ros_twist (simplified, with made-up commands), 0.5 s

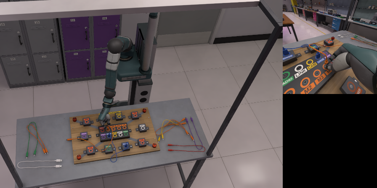R 258 487 64, -27 47 -84, 88 47 -2, 0, tips 15 39 124, 16 60 126, 7 45 62. Base. Camera 459 1627 1846, -22 -60 -77, -97 22 10

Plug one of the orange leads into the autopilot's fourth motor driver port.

twist: {linear: {x: 0.000, y: 0.000, z: 0.002}, angular: {x: 0.00, y: -0.01, z: -0.01}}
gripper: {position: 0.012}
thumb: {thumb_x: -0.001, thumb_y: -0.028, thumb_z: 0.001}
index: {index_x: -0.002, index_y: 0.019, index_z: 0.001}
middle: {middle_x: 0.000, middle_y: -0.002, middle_z: 0.011}
cmd_vel: {linear: {x: 0.000, y: 0.000}, angular: {z: 0.000}}
